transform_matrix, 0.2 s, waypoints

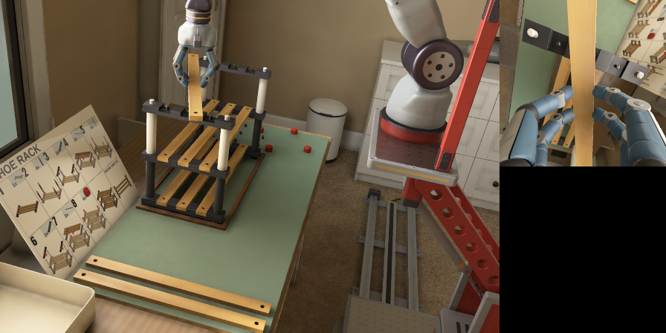R 740 150 385, -1 -1 -100, 93 37 -1, 24, tips 19 -19 146, 18 21 146, -18 20 146, -18 -19 146. Base. Camera 331 1356 855, 17 -86 -49, -96 -25 11
matrix: -0.367 0.930 -0.006 0.740 0.930 0.367 -0.006 0.150 -0.003 -0.008 -1.000 0.385; gripper: 0.024; thumb: 0.019 -0.019 0.146; index: 0.018 0.021 0.146; middle: -0.018 0.020 0.146; ring: -0.018 -0.019 0.146
base: 0.000 0.000 0.000

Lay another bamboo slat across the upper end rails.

matrix: -0.217 0.976 -0.007 0.757 0.976 0.217 -0.005 0.099 -0.003 -0.008 -1.000 0.383; gripper: 0.010; thumb: 0.019 -0.002 0.139; index: 0.018 -0.004 0.135; middle: -0.018 -0.006 0.134; ring: -0.018 0.006 0.135
